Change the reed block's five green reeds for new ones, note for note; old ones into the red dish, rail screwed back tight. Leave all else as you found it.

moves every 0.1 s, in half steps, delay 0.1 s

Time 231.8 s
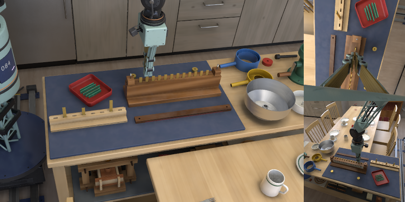C543 R509729536500600500475500597001e439551550

R500510500
R500512500
R500512500
R500512500
R500510500
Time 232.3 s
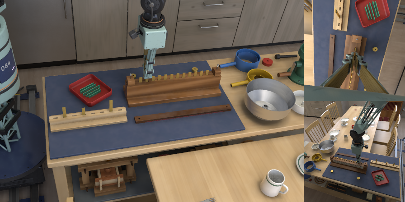C543 R509732536500600500475500597001e441552550

R500512500
R500512500
R500512500
R500512500
R500512500
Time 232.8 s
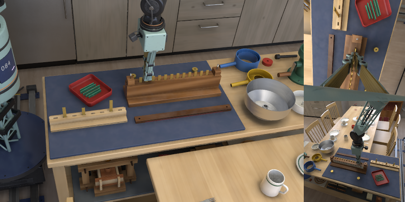C543 R509735536500600500475500597001e443554549

R500510500
R500506500
hold
hold
R500502500500500500512
